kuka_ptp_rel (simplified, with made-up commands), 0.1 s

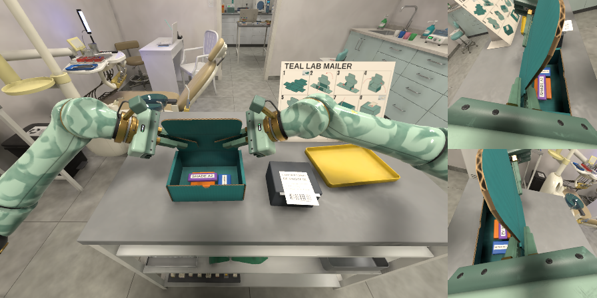R joints 91 42 -80 111 -103 46 -51, 527 -11 1000, 26 79 -56, 89 3 45, 8. L joints 55 43 -32 115 -117 80 -76, 524 114 1001, 29 -78 -55, -89 -2 -45, 8. Torso joints 254. Base. Head 0 43. Camera 184 0 1294, 73 0 -68, 0 -100 0

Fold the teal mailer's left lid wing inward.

R: PTP_REL {A1 -0.55, A2 0.60, A3 -0.24, A4 1.70, A5 -3.55, A6 -1.15, A7 2.00}
R: GRIP(0.2)
L: PTP_REL {A1 -1.55, A2 0.53, A3 0.52, A4 1.59, A5 -0.77, A6 -1.84, A7 -0.09}
L: GRIP(4.1)
